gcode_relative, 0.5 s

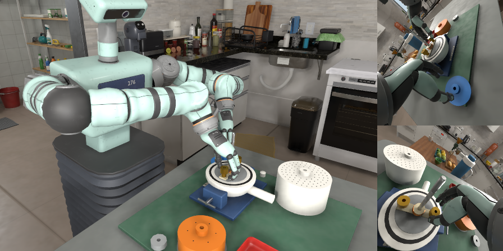R 533 -13 108, 0 21 -98, 96 -28 -6, 36, tips 12 14 105, 20 63 106, 5 63 105. L 419 149 75, 0 0 -100, -77 64 0, 52, tips 12 -7 105, 20 -72 106, 5 -71 105. Base. Camera 848 -534 491, -59 70 -40, 76 65 0

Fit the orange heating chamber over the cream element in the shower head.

T1 G91 G1 X10.2 Y-41.4 Z43.8 A-2.7 B-0.2 C3.6 S52.9
T1 M100 (thumb) 0.9 -8.1 0.2
T1 M100 (index) 0.0 8.9 0.0
T1 M100 (middle) 0.0 8.7 0.1
T2 G91 G1 X0.0 Y0.0 Z0.0 A0.0 B0.0 C0.0 S52.2
